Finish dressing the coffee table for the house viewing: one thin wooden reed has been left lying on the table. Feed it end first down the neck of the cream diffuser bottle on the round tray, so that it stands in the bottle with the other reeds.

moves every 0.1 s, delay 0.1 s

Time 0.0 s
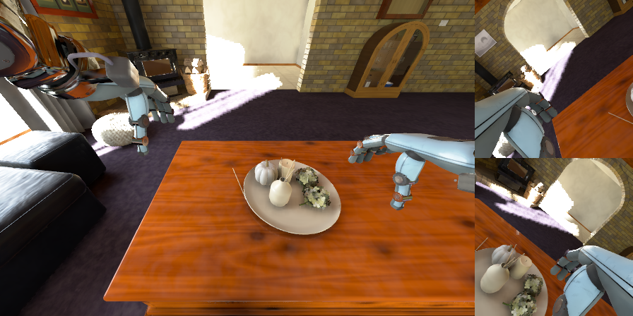C539 R576563310500600500500500600108t516523626i525655627m507655627r489656622l472656603e627546224 L457542326500600500499500400108t516477626i525345627m506345627r489344622l472344603e389525268

hold
R500503500e500506502 L500503500e501506503
R500511501499500500500e499518506 L500512501499500500500e501519510
R500521502e499530509 L500522502e502530514
R499526501e498537509 L500526502e501534514
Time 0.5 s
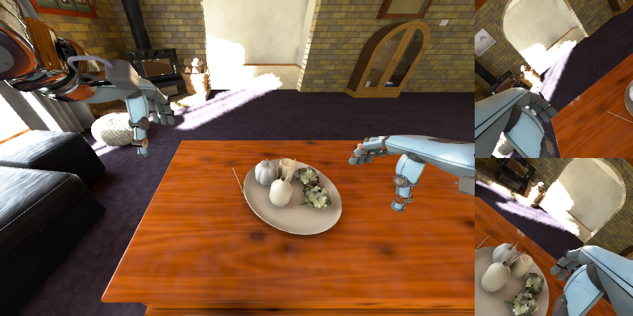C539 R576563309500600499500501600108t516523626i525655627m507655627r489656622l472656603e626547223 L457543325500600499499499400108t516477626i525345627m506345627r489344622l472344603e389526268

R500526499e498537507 L500525500e501532512
R501521499e500526502 L500522499e501528511
R500512500502500500500e504490484 L500517498e502525512
R496496503506499501500e503461473 L500509498e503519513
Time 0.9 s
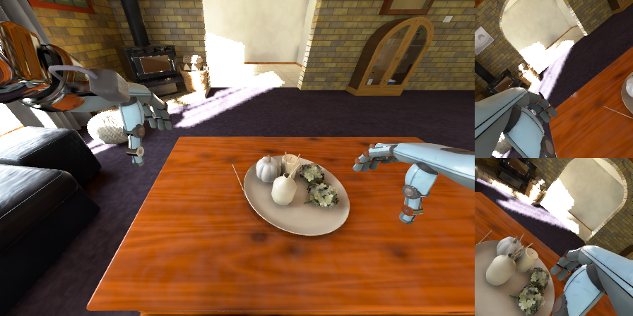C539 R576563303500600499501501600108t516523626i525655627m507655627r489656622l472656603e626551219 L457544319500600499499499400108t516477626i525345627m506345627r489344622l472344603e390530267

R498502498501499500500e499452473 L499501497501500500500e502509507
R501510496496500499500e498471486
Re499488495 L500498499
R501502500
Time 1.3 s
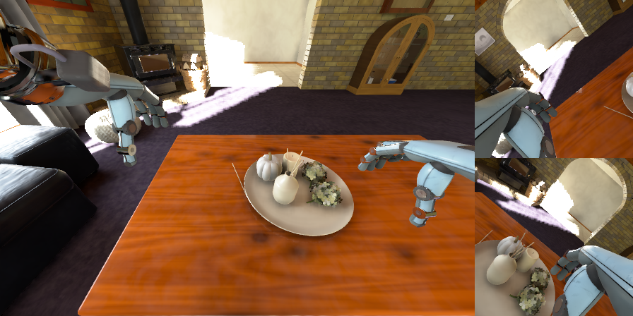C539 R576561301500600500500500600108t516523626i525655627m507655627r489656622l472656603e626531208 L457540316500600500500500400108t516477626i525345627m506345627r489344622l472344603e390531268

hold
hold
R500500499 Lr500504501
Lr499534504l501515510
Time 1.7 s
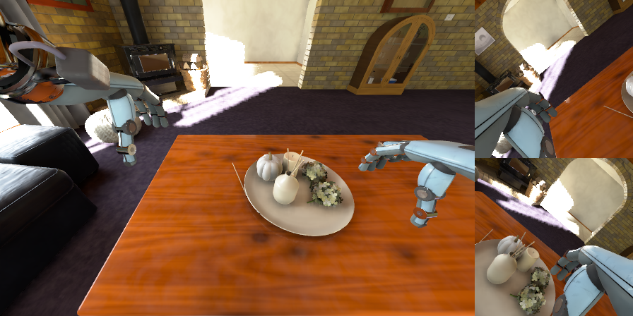C539 R576561301500600500500500600108t516523626i525655627m507655627r489656622l472656603e626530207 L457540316500600500500500400108t516477626i525345627m506345627r489344622l472344603e391530269

L500500499i501500500r500574486l505556515
R500500500 Lr501581459l508586489
Lr502554449l506574453
Lr501520464l502538449
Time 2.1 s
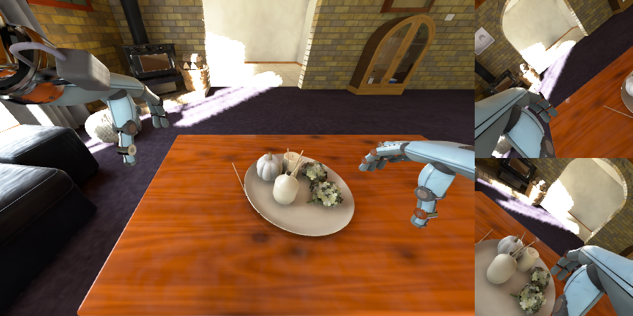C539 R576561300500600500500500600108t516523626i525655627m507655627r489656622l472656603e626530207 L457540316500600500499500400108t516477626i526345627m506345627r488427597l479420608e391531269

Lr501504490l500506471
Lr500501497l501500490
Lr500500497l501499496
Lr500501497
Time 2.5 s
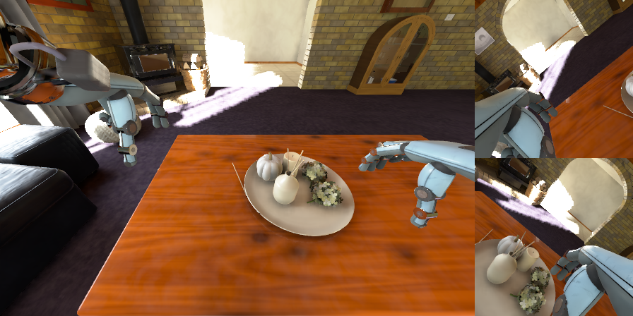C539 R576561301500600500500500600108t516523626i525655627m507655627r489656622l472656603e626530207 L457540316500600500499500400108t516477627i526345627m506345627r490437575l479439565e391531269

L501501502500501500500t500493500i500508500m500508500r500500498l501500498e499499498
L505505507500503500500t500491502i500512500m500512500e498497496
L509510513500505500500t500489500i500512500m500512500e497500497
L513516521501507500500t500489500i500512500m500512500e501508503
